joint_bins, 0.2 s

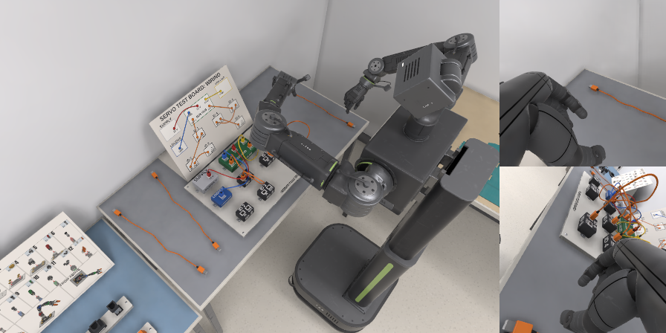R joints 101 87 -136 105 132 -43 -92, 362 -350 896, 3 6 -100, 22 97 7, 19, tips 13 17 104, 13 61 105, 6 37 62, -8 34 55, -18 32 50. L joints 95 5 -109 76 84 -31 60, 555 -163 1028, -20 -38 -91, -88 47 0, 22, tips 12 -16 104, 13 -63 105, 5 -36 62, -8 -34 56, -18 -33 50. Torso joints 787. Base. Camera -21 725 2067, 37 -40 -84, -75 -66 -2

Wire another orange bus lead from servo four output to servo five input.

112 116 130 114 138 126 92 61 128 128 128 128 128 128 128 128 128 128 128 128 128 128 128 128 128 128 128 128 128 129 69 128 128 128 128 128 128 128 128 128 128 128 128 128 128 128 128 128 128 128
